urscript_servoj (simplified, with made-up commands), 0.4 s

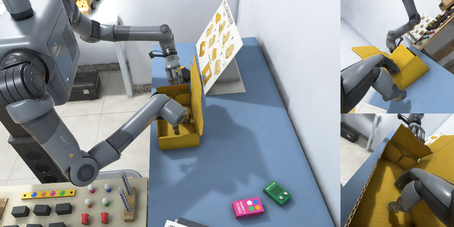R joints 12 19 -39 102 42 -65 -33, 464 -2 19, 1 0 -100, 27 96 0, 50, tips 17 14 124, 27 80 125, 6 80 124, -16 80 121. L joints 1 41 -8 96 110 -73 -92, 461 199 75, 16 -54 -83, -2 84 -55, 56, tips 17 -10 123, 27 -81 125, 6 -85 125, -16 -83 121. Torso joints 761. Base. Camera 458 -790 932, -2 69 -72, 100 -5 -8
right: servoj([0.2059, 0.3369, -0.6779, 1.7719, 0.7269, -1.1410, -0.5827])
right: rq_move(122)
right: set_thumb([0.017, 0.014, 0.124])
right: set_index([0.027, 0.080, 0.125])
right: set_middle([0.006, 0.080, 0.124])
right: set_ring([-0.016, 0.080, 0.121])
left: servoj([0.0107, 0.7132, -0.1372, 1.6691, 1.9231, -1.2675, -1.6025])
left: rq_move(106)
left: set_thumb([0.017, -0.010, 0.123])
left: set_index([0.027, -0.081, 0.125])
left: set_middle([0.006, -0.085, 0.125])
left: set_ring([-0.016, -0.083, 0.121])
set_torso([0.761])
set_base([0.000, 0.000, 0.0000])

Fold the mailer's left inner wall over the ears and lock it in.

right: servoj([0.2022, 0.3362, -0.6768, 1.7592, 0.7355, -1.1259, -0.5963])
right: rq_move(131)
right: set_thumb([0.018, 0.017, 0.124])
right: set_index([0.026, 0.080, 0.125])
left: servoj([-0.0105, 0.6686, -0.1619, 1.7827, 1.9046, -1.1784, -1.5459])
left: rq_move(105)
left: set_index([0.027, -0.083, 0.125])
left: set_middle([0.006, -0.084, 0.125])
set_base([0.000, 0.000, -0.0002])
